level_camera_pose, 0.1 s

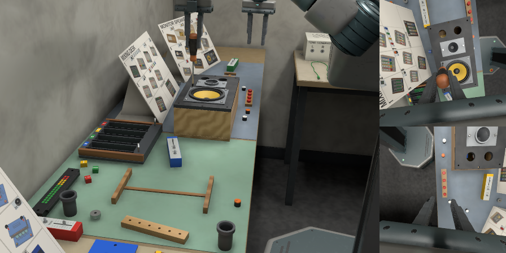R 281 418 1748, 0 100 0, -94 0 35, 46. L 17 375 1512, -1 100 0, 97 1 -25, 29. Base. Camera 1451, 0 42 91, 100 -1 0
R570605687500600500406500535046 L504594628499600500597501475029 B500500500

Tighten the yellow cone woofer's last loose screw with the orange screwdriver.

L504594628500600500572500431000
